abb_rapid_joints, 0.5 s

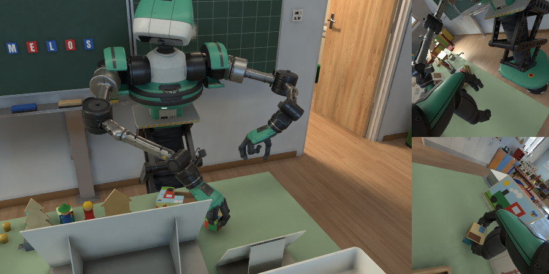R joints 86 18 -93 65 82 -41 7, 623 31 50, -5 6 -100, 73 68 0, 40, tips 15 19 124, 24 75 125, 6 75 125, -10 40 61, -21 40 55. L joints 73 64 -65 96 116 -88 -81, 444 244 143, -1 0 -100, 36 93 0, 55, tips 15 -12 124, 24 -82 125, 6 -82 125, -10 -40 66, -22 -39 60. Torso joints 223. Camera 1440 -246 772, -85 26 -45, 28 96 1
T_ROB_R: MoveAbsJ [85.6,18.1,-93.1,65.3,82.3,-40.9,6.6], vmax, fine, tool0;
T_ROB_R: g_MoveTo 40.5;
T_ROB_R: Set_thumb [14.9,19.2,124.3];
T_ROB_R: Set_index [23.8,74.7,125.4];
T_ROB_R: Set_middle [6.0,74.7,125.0];
T_ROB_R: Set_ring [-9.8,39.8,61.0];
T_ROB_R: Set_little [-20.9,39.9,55.0];
T_ROB_L: MoveAbsJ [73.1,63.7,-64.5,95.8,116.0,-88.1,-81.4], vmax, fine, tool0;
T_ROB_L: g_MoveTo 55.4;
T_ROB_L: Set_thumb [15.4,-11.8,124.3];
T_ROB_L: Set_index [23.8,-82.3,125.4];
T_ROB_L: Set_middle [6.2,-82.0,125.3];
T_ROB_L: Set_ring [-9.7,-39.8,66.0];
T_ROB_L: Set_little [-21.5,-39.3,59.7];
Set_torso [222.7];

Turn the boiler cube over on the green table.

T_ROB_R: MoveAbsJ [94.5,13.9,-108.7,87.5,36.7,-51.0,35.7], vmax, fine, tool0;
T_ROB_R: g_MoveTo 25.7;
T_ROB_R: Set_thumb [15.3,31.0,122.5];
T_ROB_R: Set_index [23.4,68.2,124.5];
T_ROB_R: Set_middle [5.6,68.0,123.3];
T_ROB_R: Set_ring [-9.7,40.3,57.7];
T_ROB_R: Set_little [-21.2,40.6,52.3];
T_ROB_L: MoveAbsJ [73.2,63.9,-64.4,96.0,116.1,-88.2,-81.3], vmax, fine, tool0;
T_ROB_L: Set_thumb [15.4,-11.7,124.3];
T_ROB_L: Set_index [23.7,-82.1,125.3];
T_ROB_L: Set_middle [6.1,-82.0,125.3];
T_ROB_L: Set_ring [-9.7,-39.7,65.9];
T_ROB_L: Set_little [-21.1,-39.4,59.1];
Set_torso [221.6];
